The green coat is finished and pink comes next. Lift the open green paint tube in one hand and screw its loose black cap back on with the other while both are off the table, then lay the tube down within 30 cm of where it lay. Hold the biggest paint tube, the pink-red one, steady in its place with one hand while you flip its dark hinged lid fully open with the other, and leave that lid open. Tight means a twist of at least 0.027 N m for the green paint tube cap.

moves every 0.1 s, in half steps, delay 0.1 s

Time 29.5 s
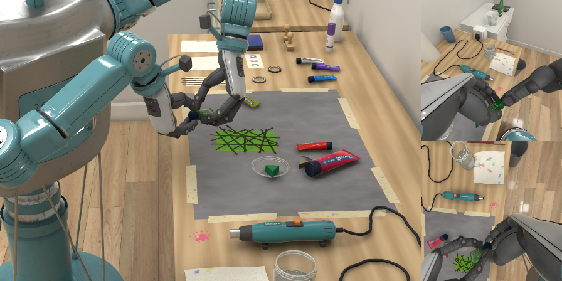C530 R491662563555542572473591468013t515530624i521559626m504557625e414651509 L497664570433574491436449558019t515471624i524439626m506435625e511604661

R502500501533526550500
R501500498533526550500e515470510
R501500498535524548500
R501500498535524548500e515484513
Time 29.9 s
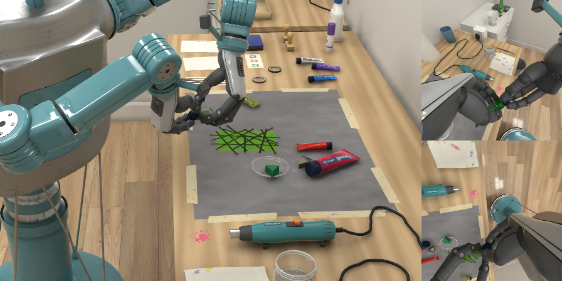C530 R491662563552544573438578497013t515530624i521559626m504557625e418645511 L497664570433574491436449558019t515470624i524439626m506435625e511604661

R502502501533524550500e517486514
R503500499533524550500
R503500499535526548500t503512497
R500500500535526548500
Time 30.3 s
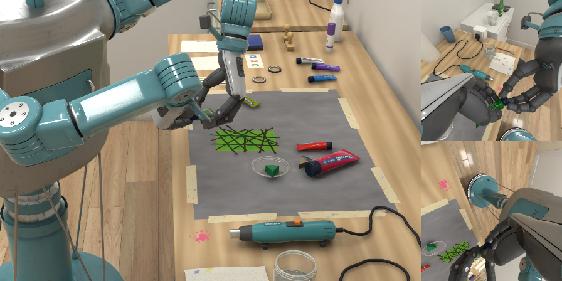C530 R491662563549544575416548526013t515531624i521559626m504557625e421644515 L497664570433574491436449558019t515470624i524439626m506435625e511604661

R500502500533524550500
R502502501533524550500
R503502499535524548500
R501502498535524548500
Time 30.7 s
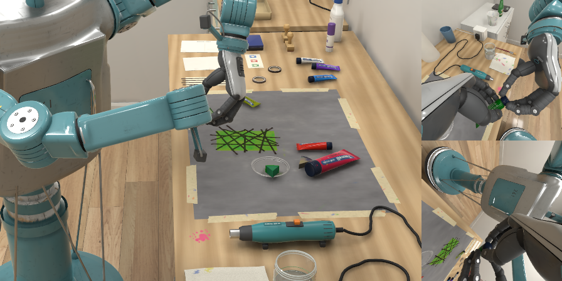C530 R491662563546544577413506549013t515531624i521559626m504557625e423649518 L497664570433574491436449558019t515470624i524438626m506435625e511604661

R500500500535524548500 Lt502490498i498509497m500505498
R500500500535526548500
R500502500533526550500
R500502500535524548500
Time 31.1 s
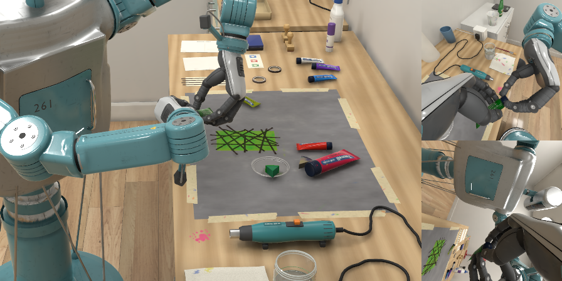C530 R491662563545541579429463560013t516531624i521559626m504557625e420657517 L497664570433574491436449558019t515471624i523439626m507436625e511604661

R501502498536524550500
R500502500536524550500
R500502500535526548500
R500502500535526548500
